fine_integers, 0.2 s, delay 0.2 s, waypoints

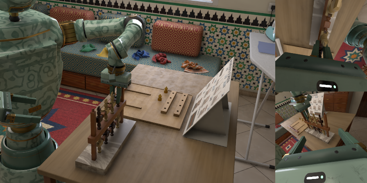R 462 -158 264, 36 88 -33, 93 -38 0, 110. L 477 179 187, 0 0 -100, -91 -42 1, 14. Base. Camera 1219 -505 752, -60 66 -46, 72 69 6
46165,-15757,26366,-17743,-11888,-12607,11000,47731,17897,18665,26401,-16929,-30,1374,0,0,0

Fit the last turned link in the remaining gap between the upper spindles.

46148,-15800,26346,-17657,-11893,-12581,11000,47756,17883,18664,26395,-16910,-10,3974,-3,-6,0
